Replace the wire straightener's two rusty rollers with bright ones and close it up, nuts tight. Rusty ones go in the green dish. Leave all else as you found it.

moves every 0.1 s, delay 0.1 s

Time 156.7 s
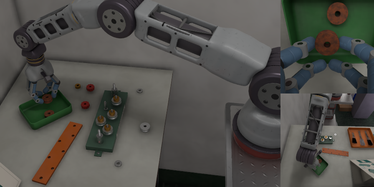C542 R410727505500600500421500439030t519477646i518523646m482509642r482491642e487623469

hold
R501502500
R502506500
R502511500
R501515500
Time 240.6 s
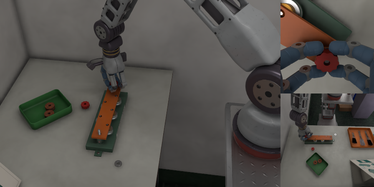C542 R472726515500600500463500593006t519488629i518510629m482509629r482491629e513586480

R500499499500530500500
R499499499500530499500
R499499499500529499500
R499499499501522500500
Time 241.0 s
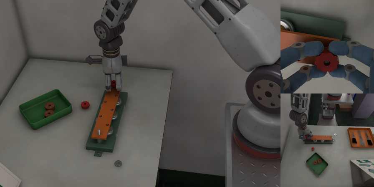C542 R472726515501600499505501600005t519488629i518509629m482509629r482492629e513586481

R500500500500497500500
hold
hold
hold
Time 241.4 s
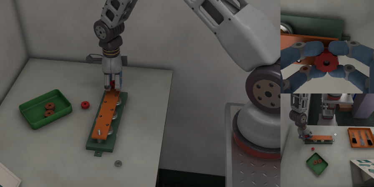C542 R472726515501600499502501600005t519489629i518510629m482508629r482491629e513586481

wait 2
R500500499501503500500t500507496i500488493m500489493r500512493
R500500500501513500500i500487493m500488493r500513492
R500500500500522500500
R500499500500527500500t500507496
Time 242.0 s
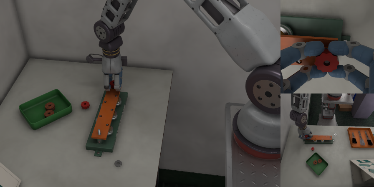C542 R472727515500600500513500599004t519489629i518509629m482508629r482492629e513586481

R500499500500529500500t500509496i500486493m500487493r500513493
R500499500500529500500
R500499500500529500500
R500500500500529500500t499509495i500486492m500486492r500513492
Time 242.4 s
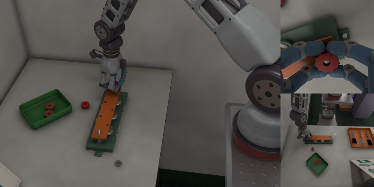C542 R472726515500600500551500586001t519490629i518507629m482508629r482493629e514586481

R500500500500529499500
R500500500500529499500
R500500500500529500500
R500500500500530500500
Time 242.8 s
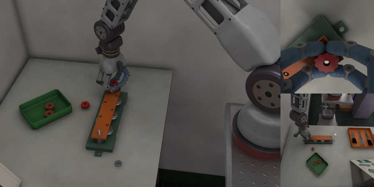C542 R472726515500600500577500564000t518490630i518506629m482508629r482494629e513586481

R500500500500529499500
R500500500500522499500
R500499500500516500500
R500499500500513500500
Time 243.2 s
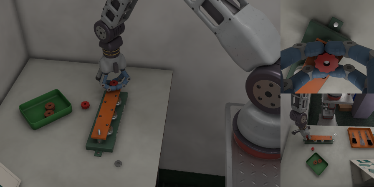C542 R472727515500600500595500531000t518489630i518505629m482508629r482495629e513586480

R500499500500512500500
R500499500500511500500
R500499500500511500500
R500499500500509500500
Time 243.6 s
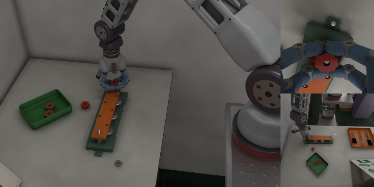C542 R472727515500600500598500518000t518489630i518505629m482508629r482496629e513586480

hold
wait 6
R500498500t500505497i500494496m500492496r500506496
Rt500499500i500499500m500499500r500501500
Ri500501500m500499500r500499500
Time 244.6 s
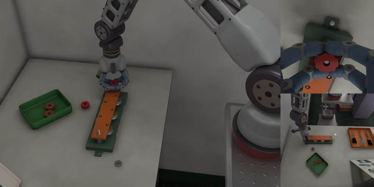C542 R472726515500600500599500515000t518488630i518505629m482509630r482495629e514586480

R500498500m500500499
Rt500500499i500501499m500500499r500499499
Rt500499499i500502499m500500499r500498499
Rt500496499i500506499m500504499r500493499
R500496500t500491501i500515500m500509500r500485500
R499488500t500487502i500522501m500515501r500478500
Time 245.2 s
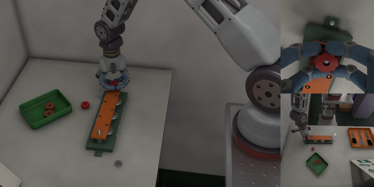C542 R472726514500600500599500515010t518483630i518509629m482514629r482492629e514586480

R499478500500500500500i500522501r500477501
R500471496500482500500t500497500i500511501m500506501r500487501
R501466490500462500500t500502499i500500501m500500501r500499501
R501465480500448500500t500504499i500496501r500504501
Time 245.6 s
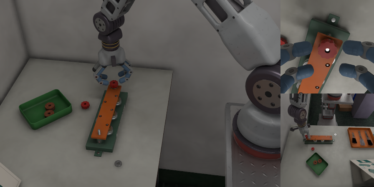C542 R472715513500600500592500539037t518475631i518528630m482524631r482472630e518578476

R502470472500442500500i500496500m500499500r500505501
R502477466500439500500
R501484465500438500500
R501490465499439500500i500499500r500501500
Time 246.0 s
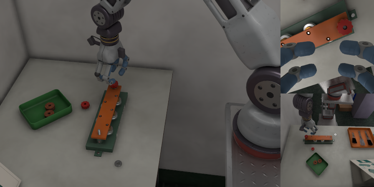C542 R473705500500600501531499595031t518477630i518524630m482523631r482477631e521568466

R502494465499439500500
R502497465499439500500
R501499466500438500500
R501502467500438500500
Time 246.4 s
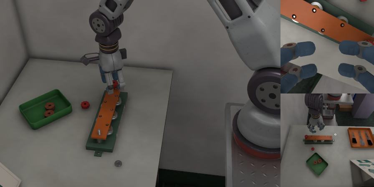C542 R473703485500600501447500585030t518478630i518523630m482523631r482477631e522564458

R502504467499438500500
R502506468499439500500
R501507468499439500500
R501509469499438500500
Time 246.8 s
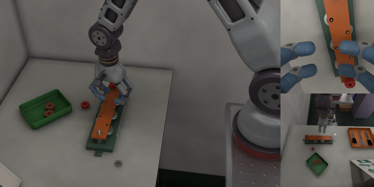C542 R474705472500600500401500513030t518478630i518523630m482523631r482477631e520563451

R502510469499438500500
R502512470499439501500
R501514470500439501500
R501516470500438500500
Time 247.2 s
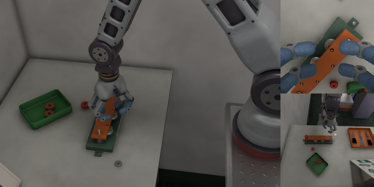C542 R475710459500600500427500432030t518478630i518523630m482523631r482477631e517564445

R501517470500438500500
R502520471499439500500
R501522471499439500500
R501526472499438500500
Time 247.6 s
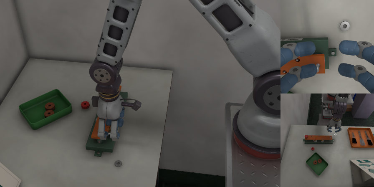C542 R475718447500600500506500400030t518478630i518523630m482523631r482477631e510568439

R501529473500439500500
R502531475500443501500
R501531478499449501500
R501527484499460500500
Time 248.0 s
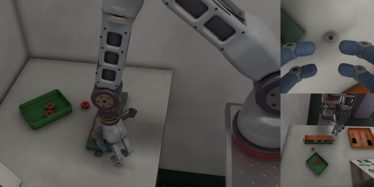C542 R476731436500600500577500436030t518478630i518523630m482523631r482477631e501577433

R500521489500471500500
R501511495500485500500
R500504499500495500500
hold
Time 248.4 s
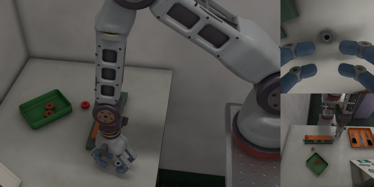C542 R476737433500600500591500459030t518478630i518523630m482523631r482477631e497582431

hold
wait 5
R500503500500500501500
R501507501
R501511501
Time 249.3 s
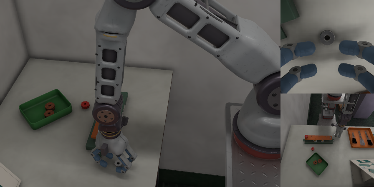C542 R476737433500600500591500459030t518478630i518523630m482523631r482477631e496583432

R500513501
R500513500
R501510500
R500505500
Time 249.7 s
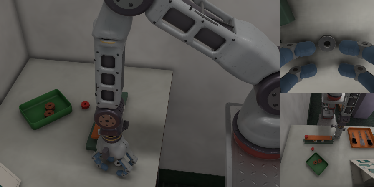C542 R476742434500600500591500459030t518478630i518523630m482523631r482477631e494586432

hold
R500502500
hold
Rt500501500i500499500m500499500r500501500
R500501500t500504500i500495500m500495500r500505500
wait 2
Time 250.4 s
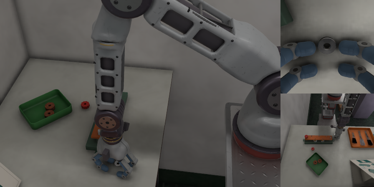C542 R476743434499600500591500459025t518480630i518521630m482521630r482480630e493587432

Rt500502500i500496500m500496500r500504500
Rt500502501i500496501m500496501r500504501
Rt500498501i500500501m500496501r500504501
Ri500501500m500495500r500505500
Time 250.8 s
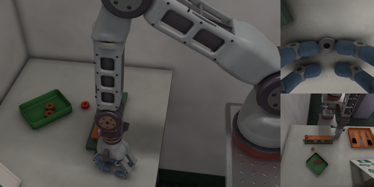C542 R476743434499600500591500459020t518482631i518518631m482516631r482484631e493587432

Rm500495500r500505500
R500501500m500495500r500505500
Rm500495500r500505500
Rm500495500r500505500
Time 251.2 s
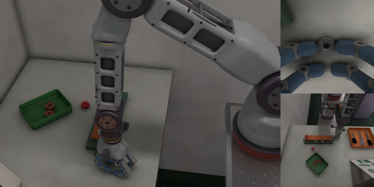C542 R476743434500600500591500459022t518480630i518518630m482511631r482490630e493587432

Rm500495500r500505500
Rt500502500m500498500r500502500
Rt500504499i500496499m500497498r500502498
Rt500506498i500494498m500495497r500505497
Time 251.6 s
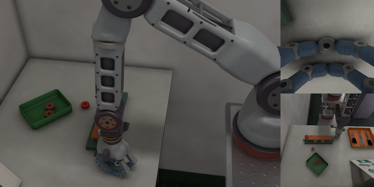C542 R476743434499600500591500459021t518482630i518518630m482507630r482493630e493587432

Ri500494498
Ri500494498
Rt500504499
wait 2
R500494500
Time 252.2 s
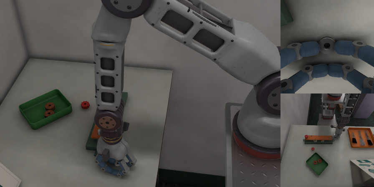C542 R476743434500600500591500459018t518483630i518517630m482506630r482494630e493587432

R500487500
R499480501
R496474505500500499500
R490466513
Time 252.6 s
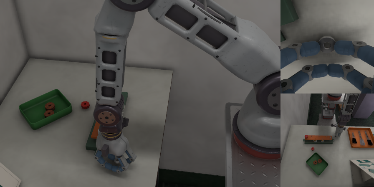C542 R475735435500600500591500459018t518484631i518517630m482506630r482494630e498581432

R484462521
R479465527
R477473529
R478484528500501500500
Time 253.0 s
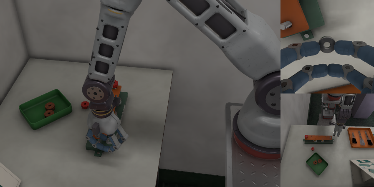C542 R468721445500600500591500459018t518484631i518517630m482506630r482494630e506572438

R481493525
R486502518500500500500
R491505511
R496504505
